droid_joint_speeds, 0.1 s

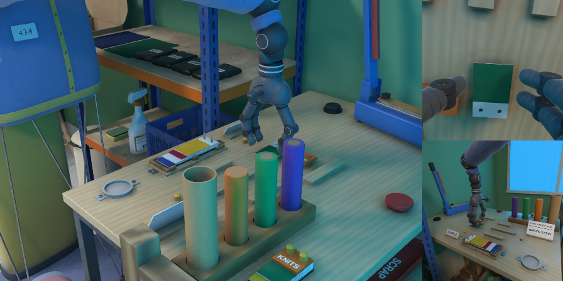R joints 109 -5 -115 79 -68 23 -3, 784 220 52, 0 -1 -100, -100 6 0, 62, tips 0 -43 176, 15 42 178, -15 42 178. Torso joints 631. Camera 1415 -709 603, -60 67 -44, 75 66 -2

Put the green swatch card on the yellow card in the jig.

[-0.05, -0.02, -0.02, -0.02, 0.02, -0.04, 0.01, 0.59, 0.000, 0.000, 0.000, 0.000, 0.000, 0.000, 0.000, 0.000, 0.000, 0.000]
